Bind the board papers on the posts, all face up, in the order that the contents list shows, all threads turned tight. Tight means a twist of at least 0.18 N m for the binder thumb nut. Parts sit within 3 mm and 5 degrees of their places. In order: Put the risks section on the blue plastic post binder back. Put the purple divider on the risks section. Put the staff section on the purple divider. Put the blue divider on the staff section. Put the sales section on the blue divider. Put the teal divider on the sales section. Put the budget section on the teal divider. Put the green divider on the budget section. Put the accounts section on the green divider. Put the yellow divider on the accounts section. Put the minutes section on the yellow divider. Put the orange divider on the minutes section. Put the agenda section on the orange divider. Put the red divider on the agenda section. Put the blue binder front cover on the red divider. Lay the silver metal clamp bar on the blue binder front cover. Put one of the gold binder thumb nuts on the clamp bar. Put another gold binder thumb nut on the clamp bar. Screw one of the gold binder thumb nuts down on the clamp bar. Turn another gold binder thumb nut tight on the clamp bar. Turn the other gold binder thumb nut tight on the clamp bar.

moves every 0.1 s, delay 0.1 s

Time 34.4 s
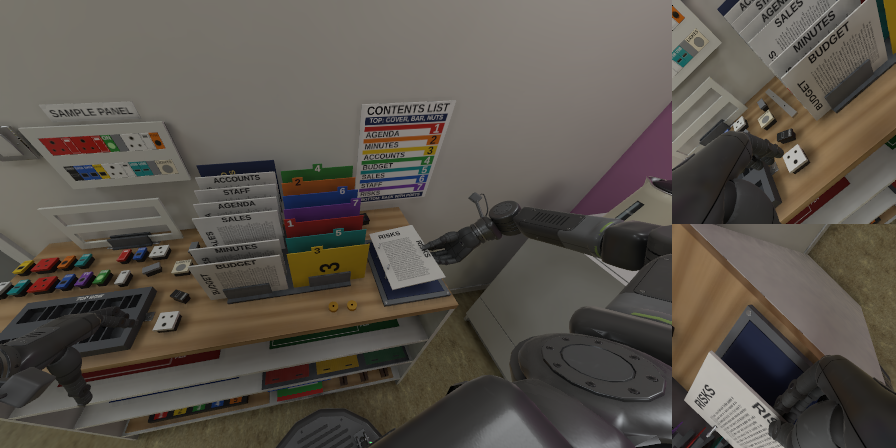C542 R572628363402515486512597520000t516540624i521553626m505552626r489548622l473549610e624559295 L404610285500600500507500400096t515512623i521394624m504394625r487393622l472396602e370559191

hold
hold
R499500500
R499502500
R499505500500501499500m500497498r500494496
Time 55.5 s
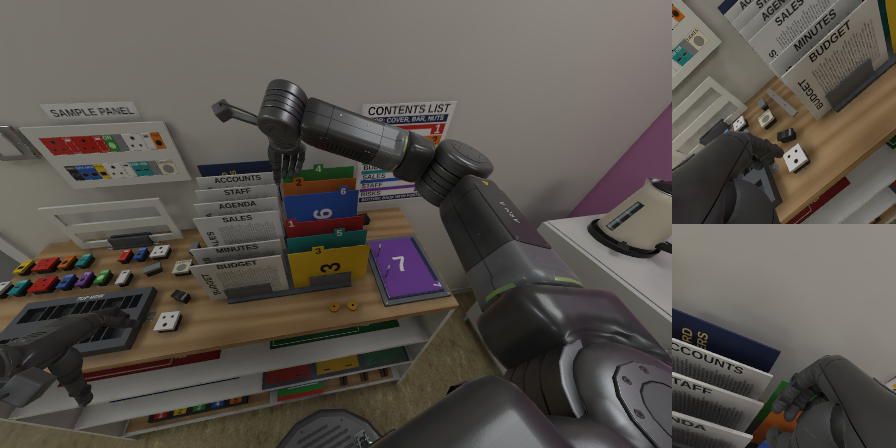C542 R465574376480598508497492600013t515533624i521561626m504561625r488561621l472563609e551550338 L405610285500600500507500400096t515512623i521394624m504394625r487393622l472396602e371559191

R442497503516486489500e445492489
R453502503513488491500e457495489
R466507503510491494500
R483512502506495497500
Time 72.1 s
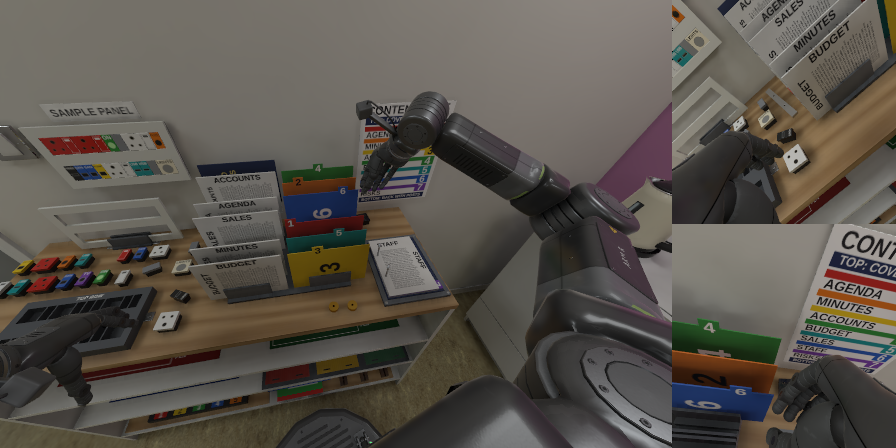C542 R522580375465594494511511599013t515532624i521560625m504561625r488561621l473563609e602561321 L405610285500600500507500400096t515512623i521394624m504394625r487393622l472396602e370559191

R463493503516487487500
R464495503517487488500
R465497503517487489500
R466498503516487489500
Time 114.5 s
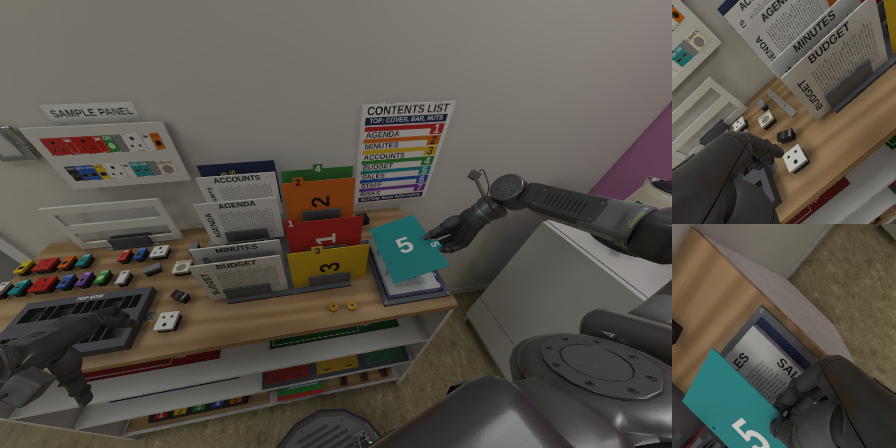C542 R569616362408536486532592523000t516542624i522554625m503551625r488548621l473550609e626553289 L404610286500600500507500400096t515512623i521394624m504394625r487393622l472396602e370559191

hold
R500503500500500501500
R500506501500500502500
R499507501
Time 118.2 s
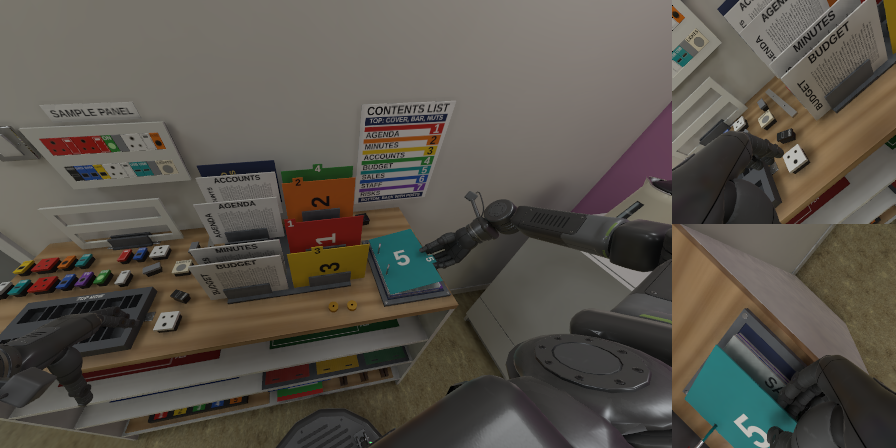C542 R571631362405529488526593525013t515534624i521562625m504561625r488561622l473563609e625557293 L404610286500600500507500400096t515512623i521394624m504394625r487393622l472396602e370559191

R502500501
R506502501
R510503502
R513504502
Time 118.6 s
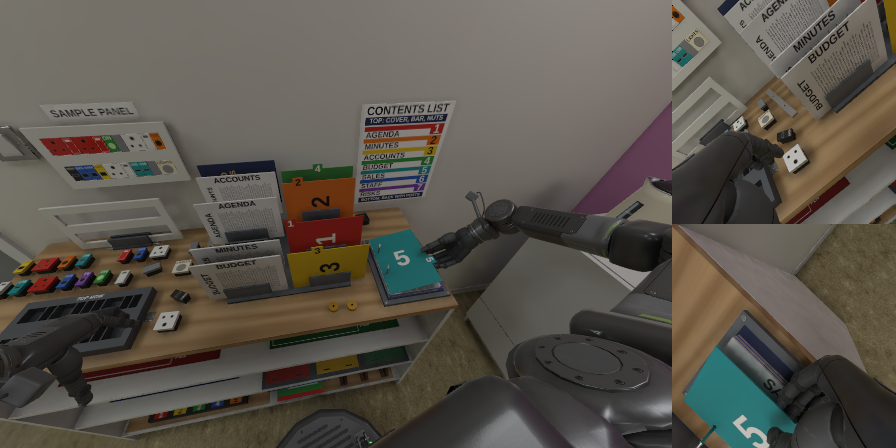C542 R572631362405529488526593525013t515533624i521562625m504561625r488561622l473564609e625557293 L404610286500600500507500400096t515512623i521394624m504394625r487393622l472396602e370559191

R515505503
R516503503
R515500503i500499500
R514494503
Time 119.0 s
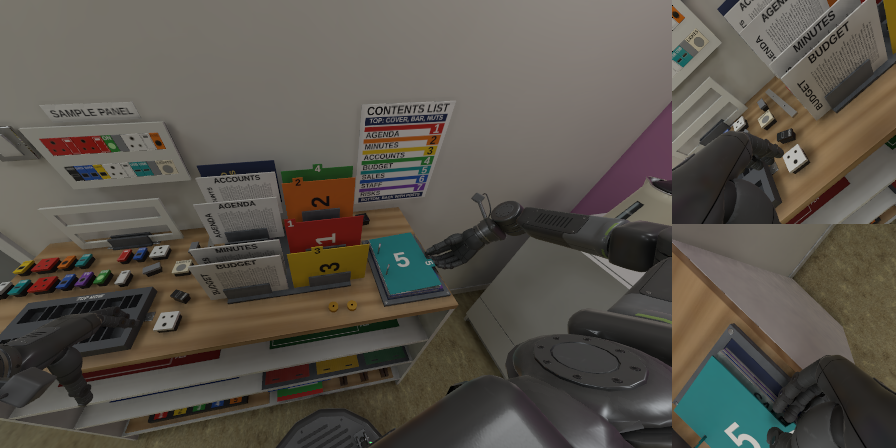C542 R578633363405529488526593525013t515533624i521562625m504561625r488561622l473564609e624558293 L404610286500600500507500400096t515512623i521394624m504394625r487393622l472396602e370559191

R511487502i500499500
R506479501501499500500
R500472500502498499500
R487469498505496496500
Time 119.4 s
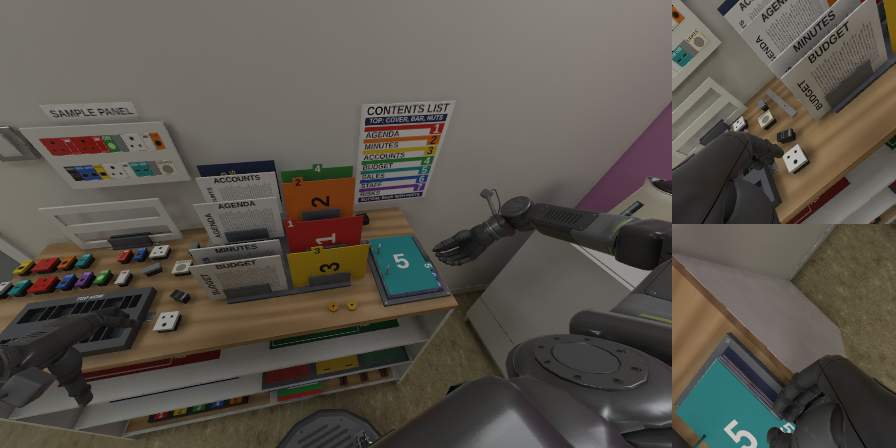C542 R583629364405529488525593525013t515533624i521561625m504561625r488561622l473564609e625557292 L404610286500600500507500400096t515512623i521394624m504394625r487393622l472396602e370559191

R471467495508493493500e507490487
R456468492512490491500e506493487
R444468489515487489500
R438468488517486487500
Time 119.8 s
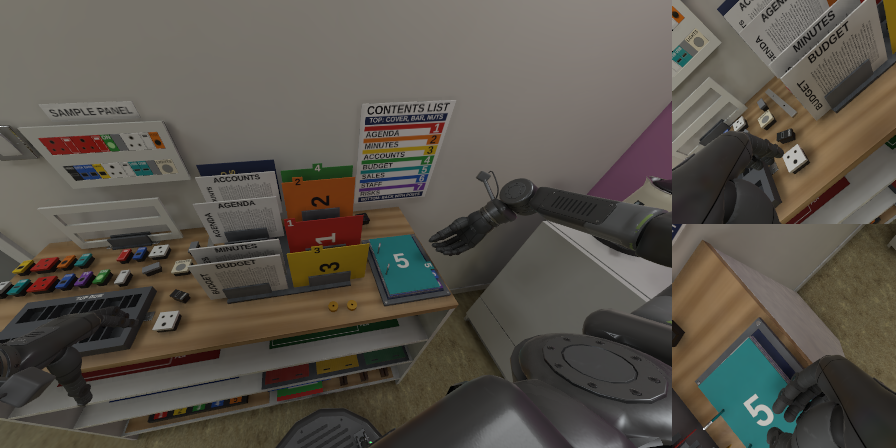C542 R573616362409539483530588537013t515533624i521561625m504561625r488561622l473564609e627553287 L404610285500600500507500400096t515512623i521394624m504394625r487393622l472396602e370559191

R436469488517485487500
R435469487517485487500
R435469487517485487500
R436472487517486487500
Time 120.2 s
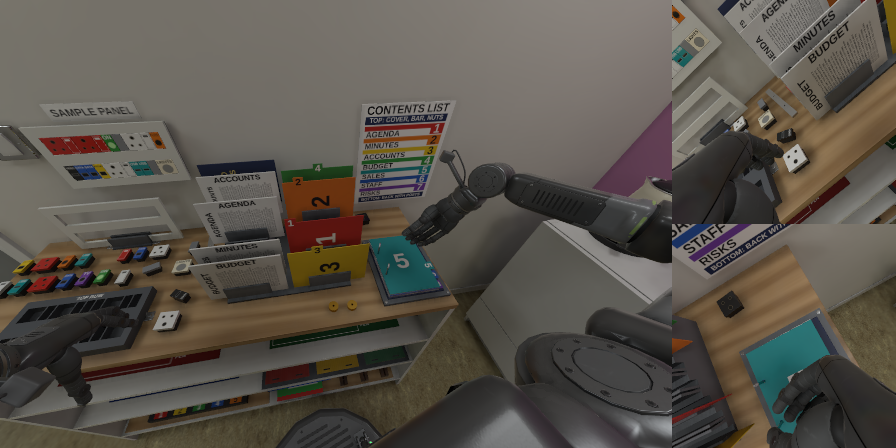C542 R549605357423559477535570562013t515533624i521561625m504561625r488561622l473564609e626554290 L404610286500600500507500400096t515512623i521394624m504394625r487393622l472396602e370559191

R436476488517486487500
R436481487517485487500e462518551
R436487487517485487500
R435491486517485487500
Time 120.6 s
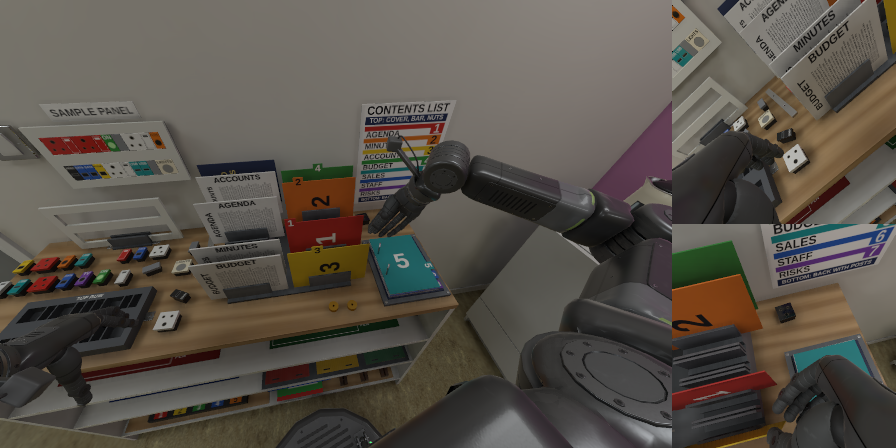C542 R524596352440577479531546583013t515533624i521561625m504561625r488561622l473564609e615561307 L404610286500600500507500400096t515512623i521394624m504394625r487393622l472396602e370559191

R435494485517485487500
R436496485517485487500
R437497485517485487500e426500537
R437498484517485488500e423495529
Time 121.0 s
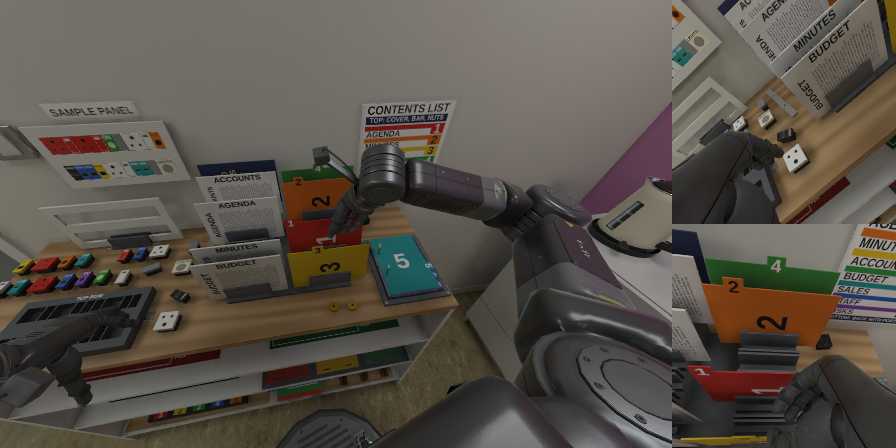C542 R499593347459591489518520596013t515533624i521561625m504561625r488561622l473564609e591566327 L405610285500600500507500400096t515512623i521394624m504394625r487393622l472396602e370559191

R437498484517486488500e424491522
R436499484518485487500e420490514
R437499484518485487500e422487506
R439500484517486488500e428486499
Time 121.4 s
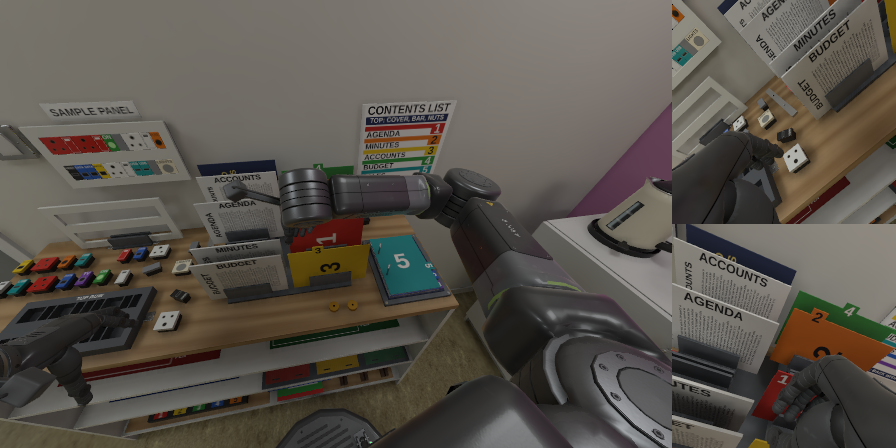C542 R474593342478597505499494600013t515533624i521561625m504561625r488561622l473564609e559563337 L405610285500600500507500400096t515512623i521394624m504394625r487393622l472396602e370559191

R442501484516486488500e433486493
R449503486515487489500e441489489
R461507489511490492500e456494489
R476510493507494496500
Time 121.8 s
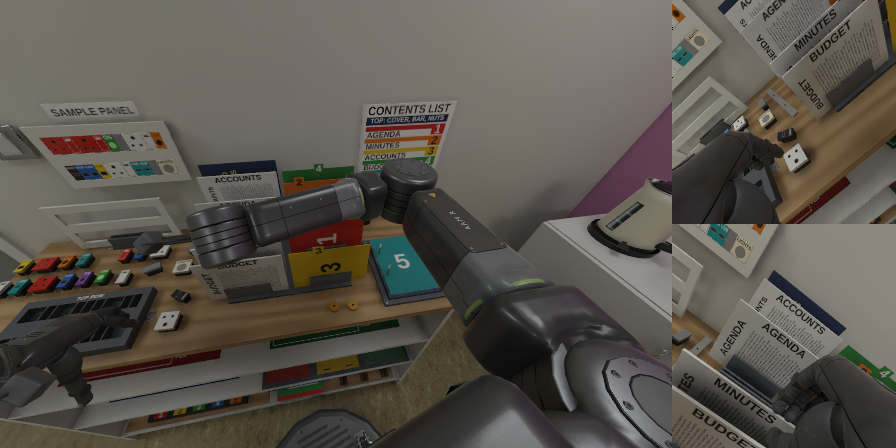C542 R451594337492597524477475594013t515533624i521561625m504561625r488561622l473564609e533558336 L405610286500600500507500400096t515512623i521394624m504394625r487393622l472396602e371559191

R489510497
R498507499501499500500
R501504500
hold
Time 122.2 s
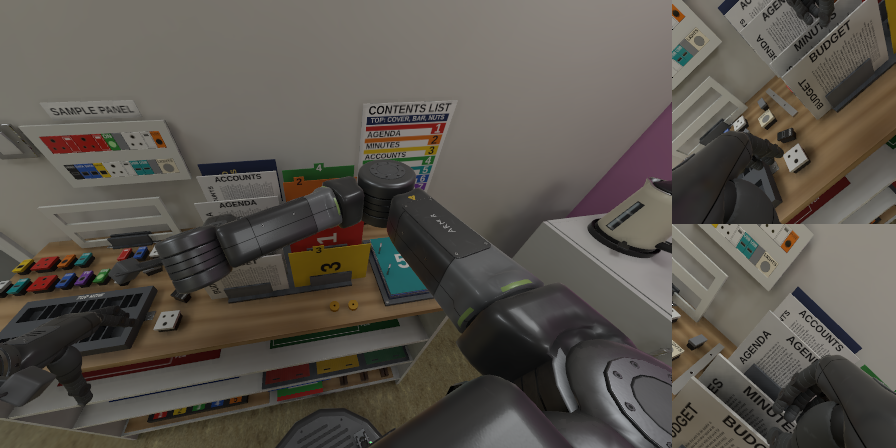C542 R445598335495595530471470591013t515533624i521561625m504561625r488561622l473564609e526558334 L405610286500600500507500400096t515512623i521394624m504394625r487393622l472396602e371559191

hold
hold
hold
hold
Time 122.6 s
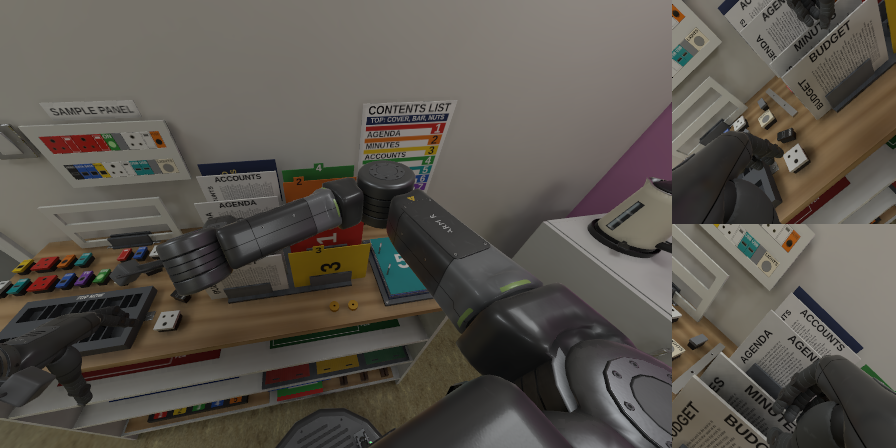C542 R445598335495595530471470591013t515533624i521561625m504561625r488561622l473564609e526558334 L405610286500600500507500400096t515512623i521394624m504394625r487393622l472396602e371559191

R504499500
hold
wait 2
R501501499
R501505499
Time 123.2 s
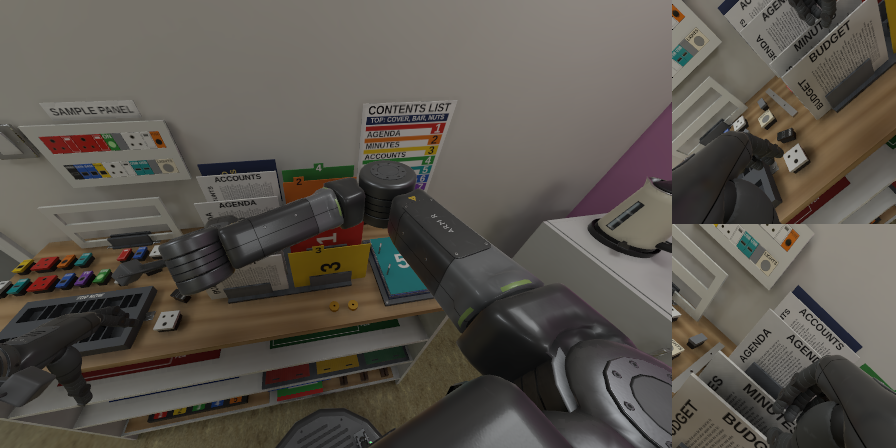C542 R445598335495595530471470591013t515533624i521561625m504561625r488561622l473564609e526558334 L405610286500600500507500400096t515512623i521394624m504394625r487393622l472396602e371559191

R502511500
R502515500
R502517500
R501517500t500501500i500497500m500498500r500497500l500498500
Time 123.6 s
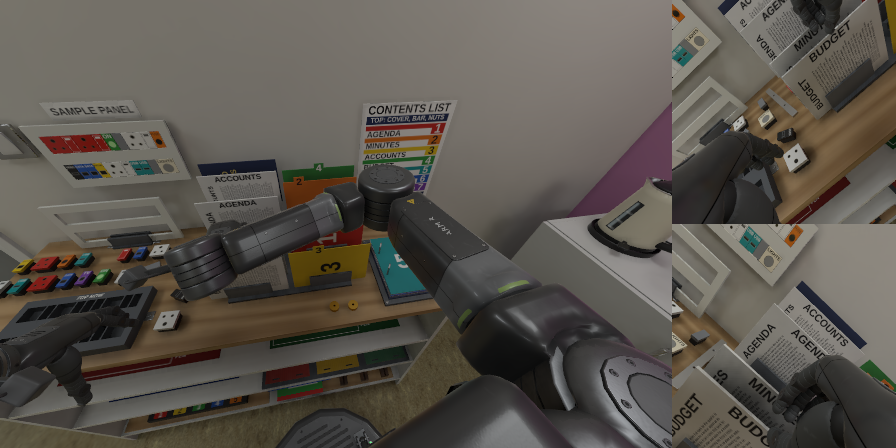C542 R445602335495595530471470591013t515533624i521561625m504561625r488561622l473564609e526561334 L405610286500600500507500400096t515512623i521394624m504394625r487393622l472396602e371559191

R501513499t500504500i500495500m500496500r500495500l500496500
R501508499i500495500m500496500r500495500l500496500
Rt500503500i500495500m500495500r500494500l500496500
Rt500503500i500495500m500495500r500494500l500496500
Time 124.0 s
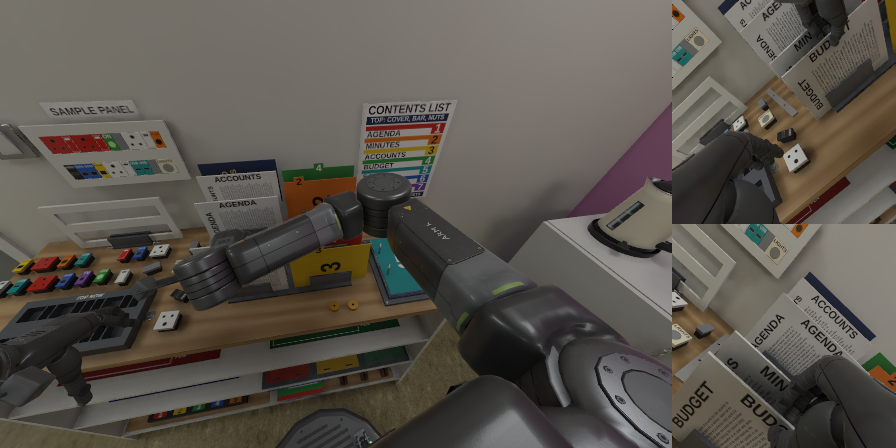C542 R445608335495595530471470591006t515536624i521557625m504557625r488557622l473560609e526564333 L405610286500600500507500400096t515512623i521394624m504394625r487393622l472396602e371559191

Rt500503500i500495499m500495500l500496500
Rt501505498m501499499r500496500l500494500
Rt502520492i499489495m501497498l500495500
Rt504533483i499482491m501493496l500496500
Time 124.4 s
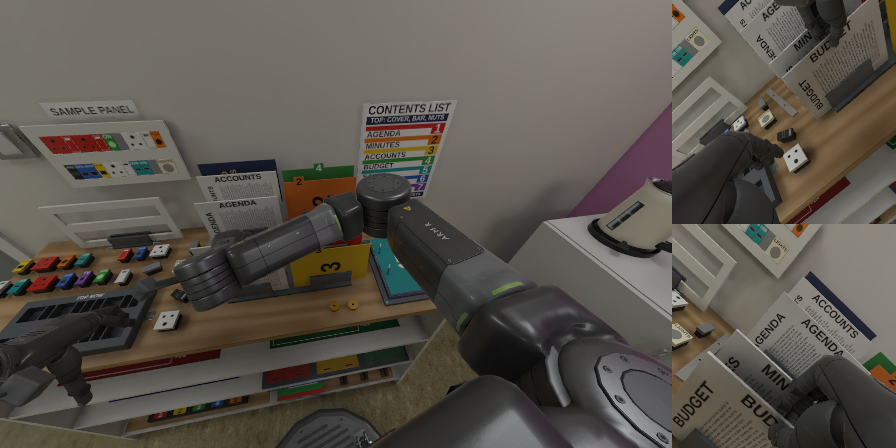C542 R445608335495595530471470591001t515537624i521554626m504553625r488551622l473555609e526564333 L405610286500600500507500400096t515512623i521394624m504394625r487393622l472396602e371559191

Rt505536480i498479489m500492495r501494497
Ri500478489m500491495r501492496l500498500
Rt505533481
R501498500
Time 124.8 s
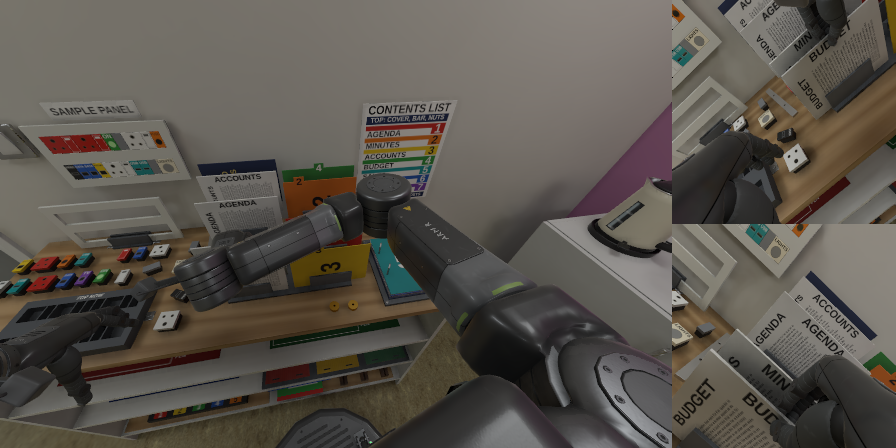C542 R445608335495595530471470591000t516540623i521554625m503552624r487550622l473551609e526564333 L405610286500600500507500400096t515512623i521394624m504394625r487393622l472396602e371559191

R501495500r502492496e499494500
R501490500499500500500
R501484500496500499500
R501477501493500499500
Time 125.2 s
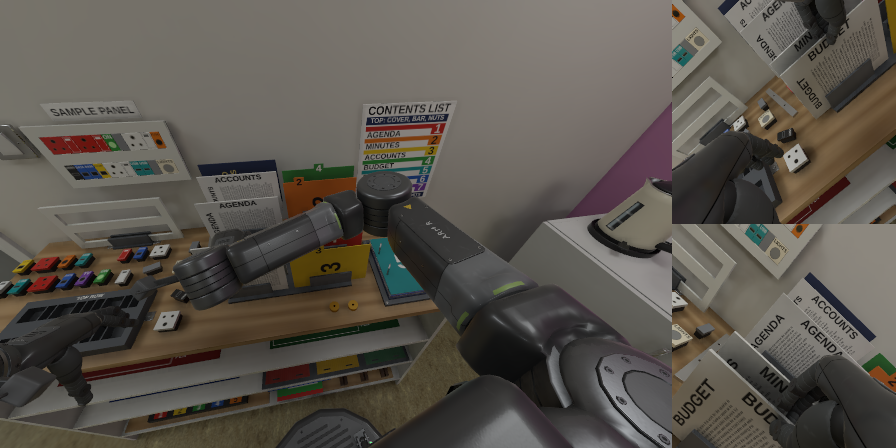C542 R445607335495595530471470591000t516540623i521553625m503552624r487550622l473550609e526563333 L405610286500600500507500400096t515512623i521394624m504394625r487393622l472396602e371559191

R501469502490500498500
R501461502489500498500
R501453502489500498500e503466501
R502444501492501499500e503451499
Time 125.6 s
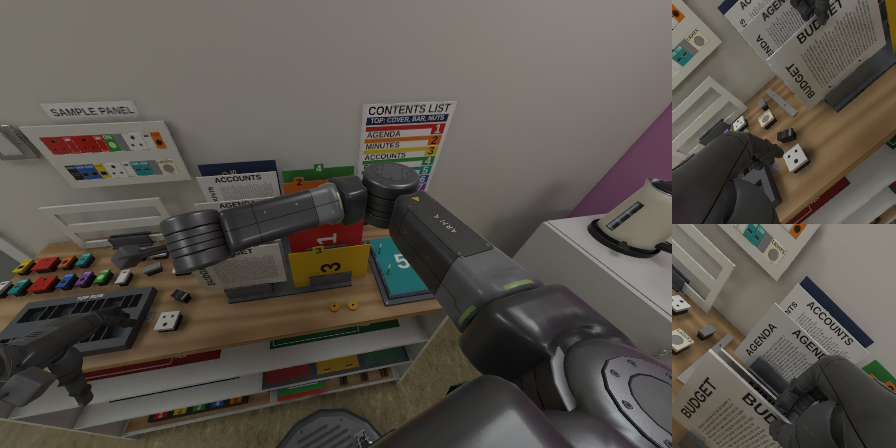C542 R445596335497598518470482594000t516540623i521554625m503552624r487549622l473550609e527558334 L405610286500600500507500400096t515512623i521394624m504394625r487393622l472396602e371559191

R503437500496501500500e504443495
R509439501496502502500e510448494
R519448504495505503500e520459496
R532461508492508506500t502534482i498477489m501493497e531478502
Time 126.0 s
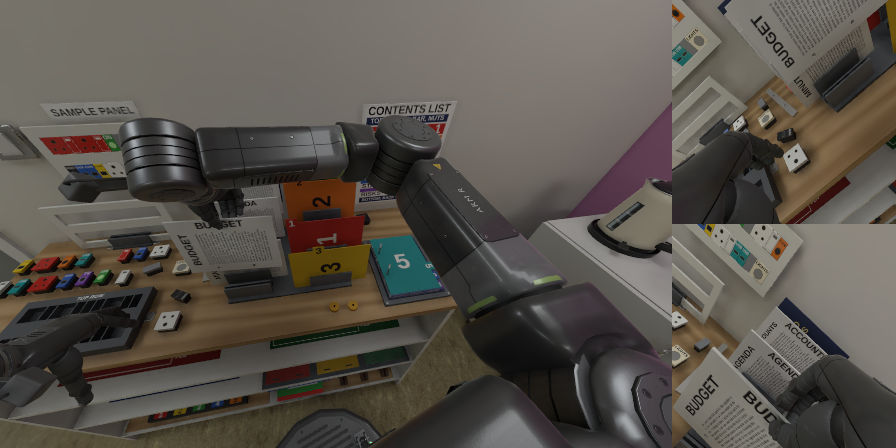C542 R446573335497600509471490595000t516540623i521554625m503551624r487548621l473550609e530538333 L405611286500600500507500400096t515512623i521394624m504394625r487393622l472396602e371559191

R543476511488511508500e541495507
R552489514485514510500e553508510
R557497515484515511500
R558502514484516511500i499476488r501496498
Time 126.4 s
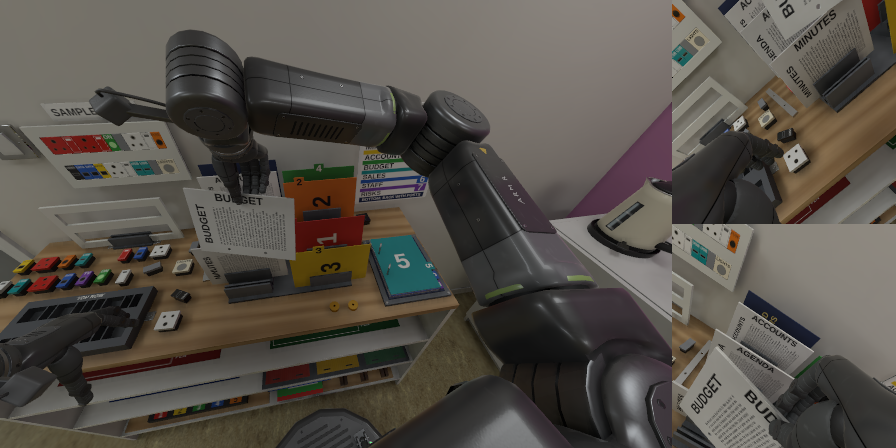C542 R461562339487599495486503599000t516540623i520554626m503551624r488547621l473550609e546533335 L405610286500600500507500400096t515512623i521394624m504394625r487393622l472396602e371559191

R558506513483516511500
R558508513483515511500
R559509514484515511500e566521487
R559510514484516511500
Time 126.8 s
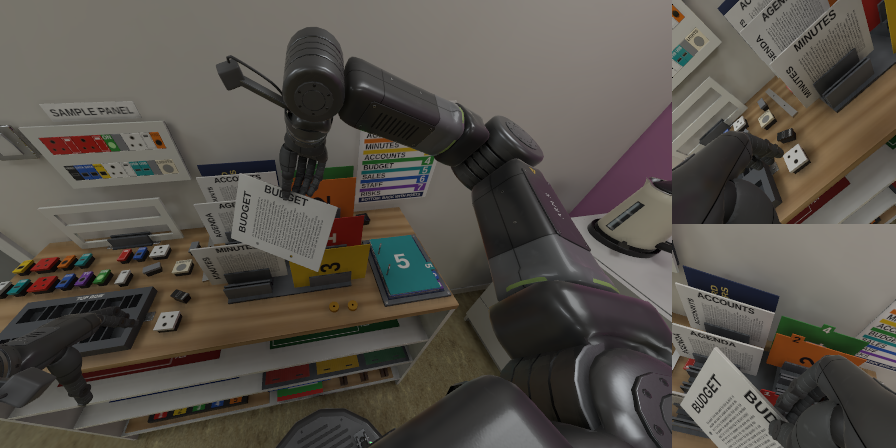C542 R483564343468592478505525597000t516540623i521554626m503551624r488547621l473550609e570543335 L405610285500600500507500400096t515512623i521394624m504394625r487393622l472396602e371559191

R558510513484516511500
R558510513483515511500t501534481i498476487
R557510513483515511500
R557511513484516512500
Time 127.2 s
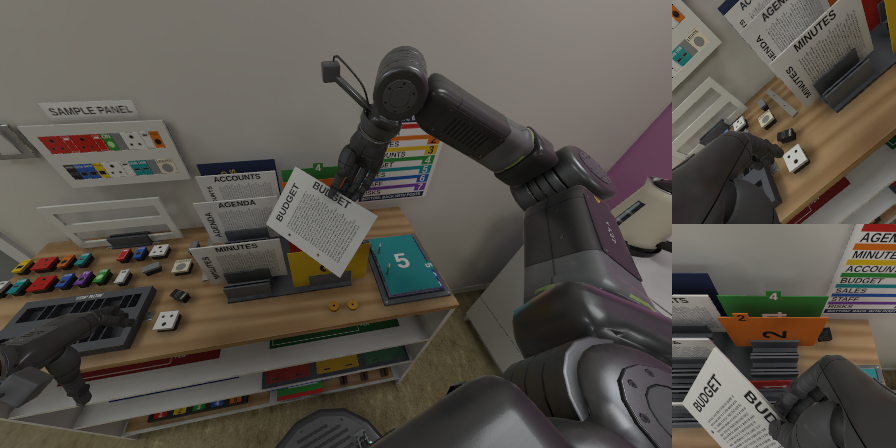C542 R506567348448579468520547586000t516540623i521554626m503551624r488547621l473550609e595551325 L405610285500600500507500400096t515512623i521394624m504394625r487393622l472396602e370559190

R558512512484516512500
R558512512484515511500
R557512512484515511500
R556513512484515511500
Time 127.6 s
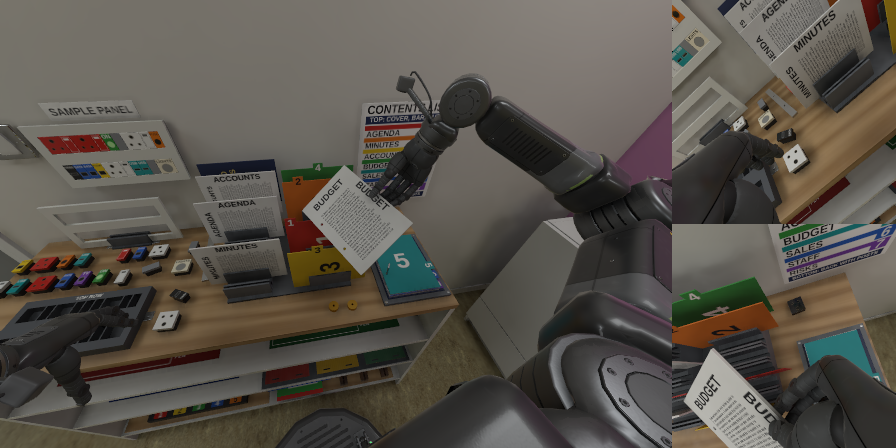C542 R528572353429561465527569567000t516540623i521553625m503551624r488547621l473550609e614555309 L405610285500600500507500400096t515512623i521394624m504394625r487393622l472396602e370559191

R556514512483515511500
R556516511483515511500
R555519511484516511500
R552523511485515510500
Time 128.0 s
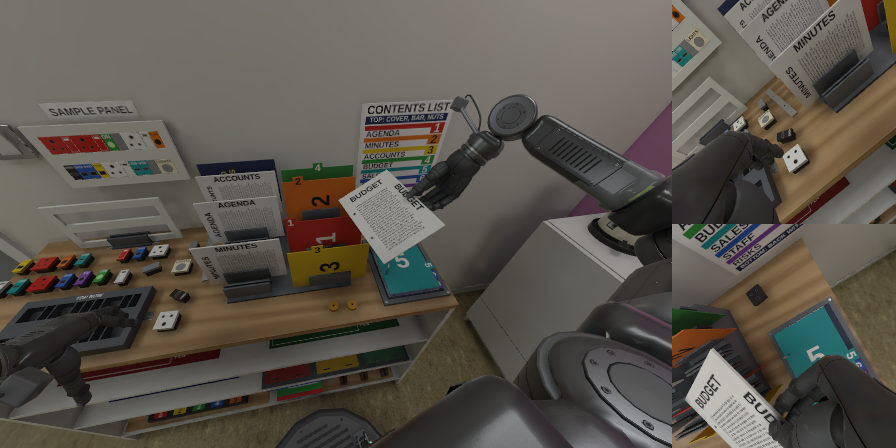C542 R550577358414541470526586543000t516540623i521553625m503551624r488547621l473550609e624555294 L404610285500600500507500400096t515512623i521394624m504394625r487393622l472396602e370559191

R548528510486513509500
R537531507489510508500
R525534505492508505500
R513533503496505503500t500534480m502495497r501496498
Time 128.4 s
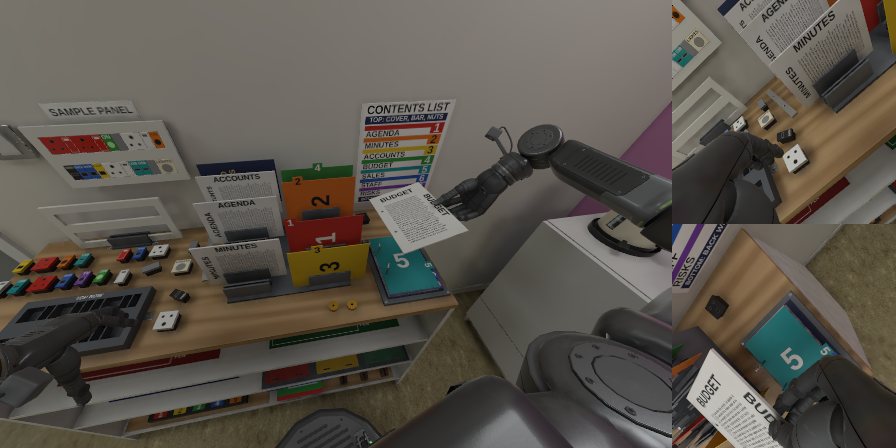C542 R569587362405524481520596522000t516540623i521553625m503551624r488547621l473550609e627553288 L404610285500600500507500400096t515512623i521394624m504394625r487393622l472396602e370559191

R504529501
R500522500
R499514500
R499507500
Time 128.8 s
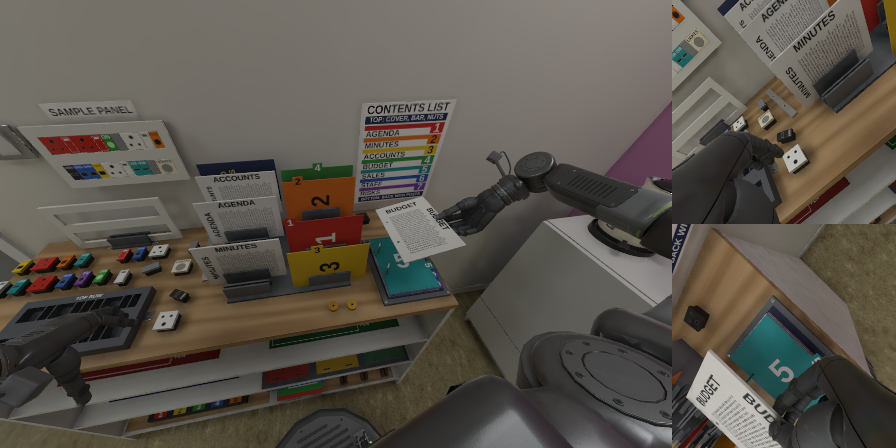C542 R573599362403520485518597517000t516539623i521553625m505551624r488548621l473550609e627553287 L404610285500600500507500400096t515512623i521394624m504394625r487393622l472396602e370559191

R498503500
hold
hold
Ri498477488m499495498
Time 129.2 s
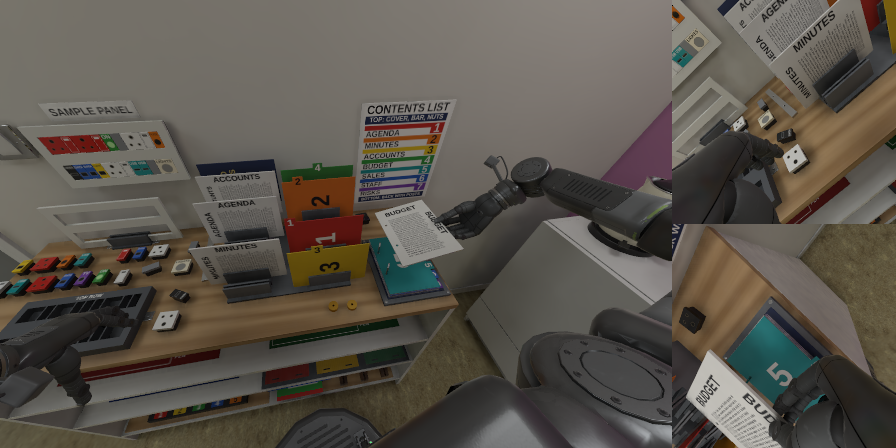C542 R573601362403521485518597517000t516539623i521553625m505551624r488548621l473550609e627554288 L404610285500600500507500400096t515512623i521394624m504394625r487393622l472396602e370559191

hold
hold
R498498501
R497498501
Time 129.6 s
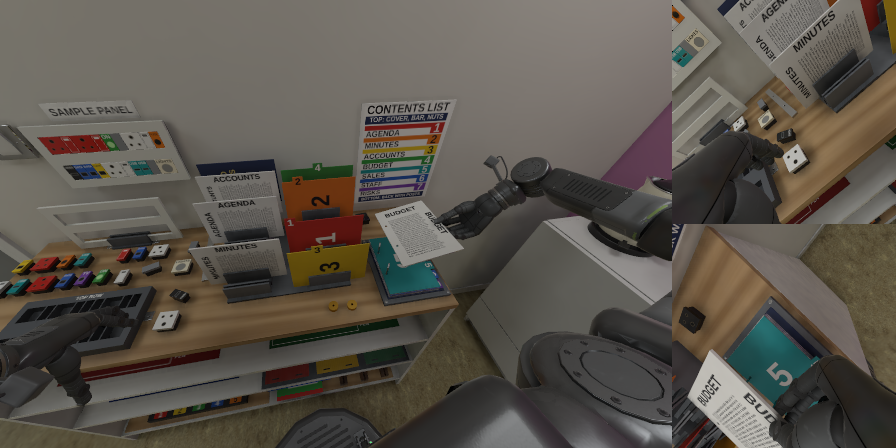C542 R573601362403521485518597517000t515540623i520553625m504551624r488548621l473550609e627553288 L404610285500600500507500400096t515512623i521394624m504394625r487393622l472396602e370559191

hold
hold
hold
R498503500
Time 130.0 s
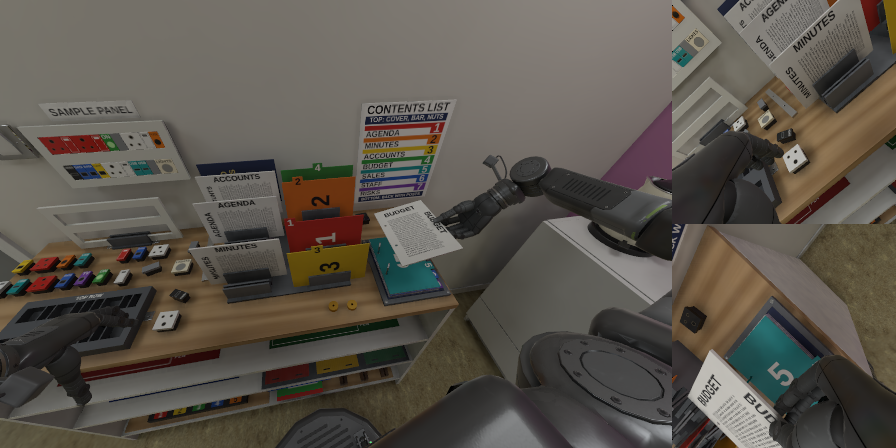C542 R572601362403521485518597517000t515540623i520553625m503551624r488548621l473550609e627554288 L404610285500600500507500400096t515512623i521394624m504394625r487393622l472396602e370559191

R498508500
R497515499501500499500
R496520500502501498500
R495524499502501497500
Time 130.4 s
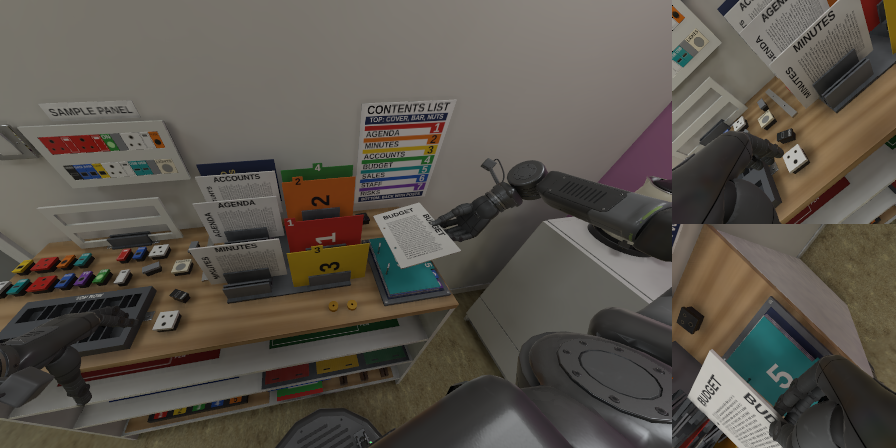C542 R572604362403521485518597518000t515540623i520553625m503551624r488548621l473550609e627554288 L404610285500600500507500400096t515512623i521394624m504394625r487393622l472396602e370559191

R495524499502501497500
R496518499502500498500
R497512500
R498505500501500500500
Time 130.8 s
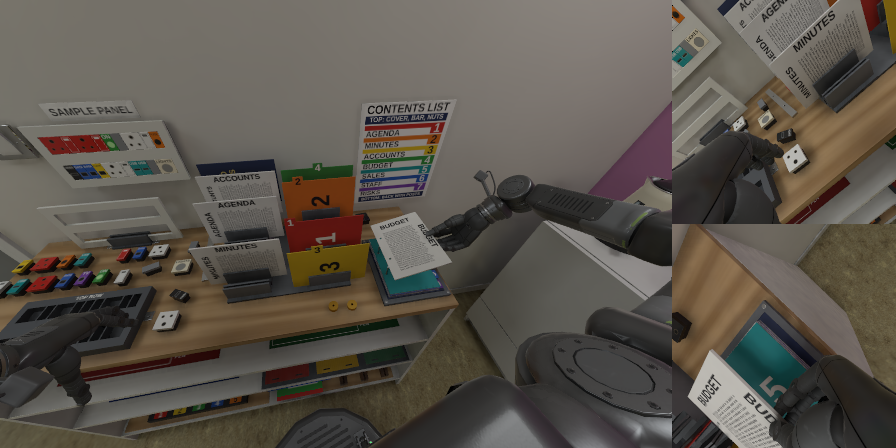C542 R570614362404525486522595521000t515540623i520553625m503551624r488548621l473550609e626554289 L404610285500600500507500400096t515512623i521394624m504394625r487393622l472396602e370559191

hold
hold
R499502500
R499505501
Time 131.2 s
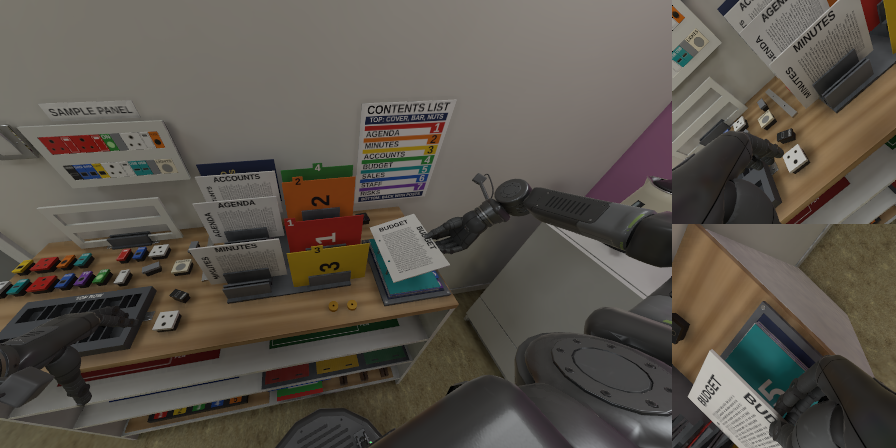C542 R570615362404525486522595522000t515540623i520553625m503551624r488548621l473550609e626555289 L404610285500600500507500400096t515512623i521394624m504394625r487393622l472396602e370559191

R499507501t500534481
R499505501
R500503500
R502502500
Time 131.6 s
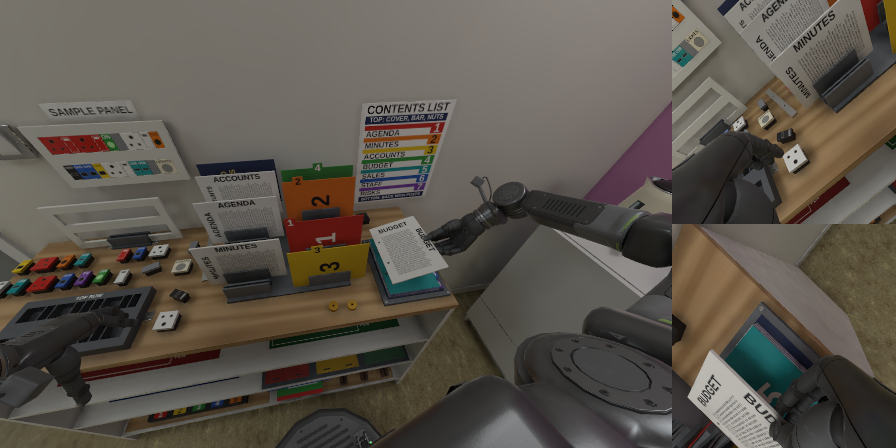C542 R570618362404525486522595521000t515540623i520553625m503551624r488548621l473550609e626555290 L404610285500600500507500400096t515512623i521394624m504394625r487393622l472396602e370559191

R503501500
R503501501
R502502501501500501500
R501504500501500502500
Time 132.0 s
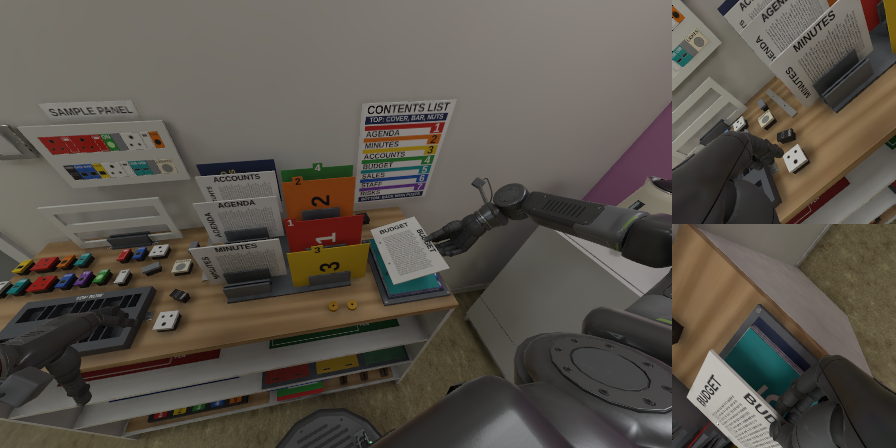C542 R571619362404525486522595521000t515540623i520553625m503551624r488548621l473550609e626555290 L404610285500600500507500400096t515512623i521394624m504394625r487393622l472396602e370559191

R501509500500501505500
R501513500499501508500
R500516500499500509500
R499515500500500508500
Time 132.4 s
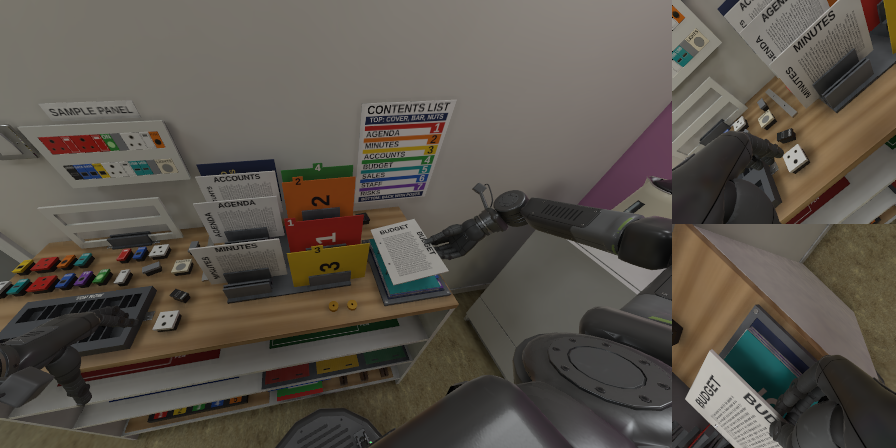C542 R572622362403519487516596522000t515540623i520553625m503551624r488548621l473550609e625556291 L404610285500600500507500400096t515512623i521394624m504394625r487393622l472396602e370559191

R499513500500500506500
R499511500
R499507500t499534481m501496499r501496498
hold
